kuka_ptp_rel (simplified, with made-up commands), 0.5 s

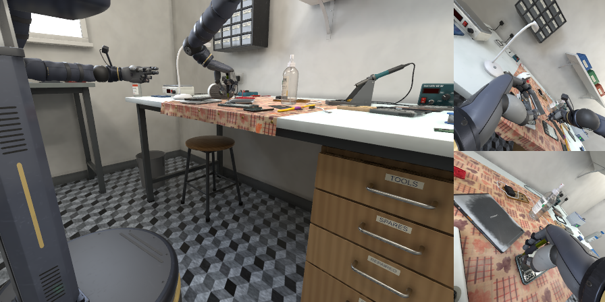R joints 76 13 -111 82 39 -93 129, 588 -105 816, 14 -12 -98, 68 -71 19, 8, tips 15 34 124, 24 58 126, 6 57 125, -10 40 66, -21 39 60. L joints -17 27 7 103 121 -36 -4, 470 231 905, 29 -96 0, -96 -29 0, 35, tips 15 -22 124, 24 -72 125, 6 -72 125, -10 -40 66, -22 -39 59. Torso joints 704. Base. Camera -222 -693 856, 77 56 -29, 59 -81 0

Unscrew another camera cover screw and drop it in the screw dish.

R: GRIP(0.0)
R: SET_thumb({thumb_x 1.1, thumb_y 16.4, thumb_z -6.0})
R: SET_index({index_x -1.5, index_y -9.2, index_z -2.7})
R: SET_middle({middle_x -0.2, middle_y -9.3, middle_z -3.7})
R: SET_ring({ring_x 0.0, ring_y 0.1, ring_z -2.3})
R: SET_little({little_x 0.9, little_y -0.2, little_z -3.0})
L: GRIP(34.6)
